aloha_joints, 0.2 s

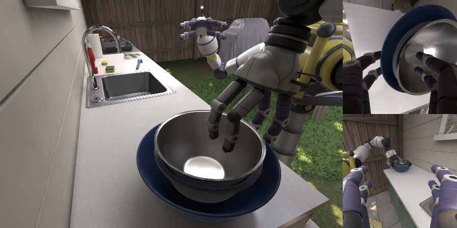R joints 47 32 -11 116 -65 72 -113, 574 -120 321, -2 100 -7, 100 2 -2, 202, tips 29 -117 235, 29 116 235, -29 116 235, -29 -116 235. L joints 5 112 15 133 -77 85 77, 482 567 123, 26 16 -95, 82 49 31, 104, tips 29 65 234, 29 -64 234, -29 -65 235, -29 65 235. Torso joints 519. Camera 620 974 427, 11 -86 -51, -99 -12 -1
[0.096, 1.961, 0.269, 2.325, -1.347, 1.483, 1.339, 0.51, 0.029, 0.065, 0.234, 0.029, -0.064, 0.234, -0.029, -0.065, 0.235, -0.029, 0.065, 0.235, 0.828, 0.557, -0.189, 2.032, -1.133, 1.254, -1.979, 1.00, 0.029, -0.117, 0.235, 0.029, 0.116, 0.235, -0.029, 0.116, 0.235, -0.029, -0.116, 0.235, 0.519]

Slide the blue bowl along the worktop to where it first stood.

[0.100, 1.955, 0.269, 2.333, -1.349, 1.488, 1.346, 0.51, 0.029, 0.065, 0.234, 0.029, -0.063, 0.235, -0.029, -0.063, 0.235, -0.029, 0.065, 0.235, 0.827, 0.557, -0.189, 2.033, -1.133, 1.254, -1.979, 1.00, 0.029, -0.117, 0.235, 0.029, 0.116, 0.235, -0.029, 0.116, 0.235, -0.029, -0.116, 0.235, 0.520]
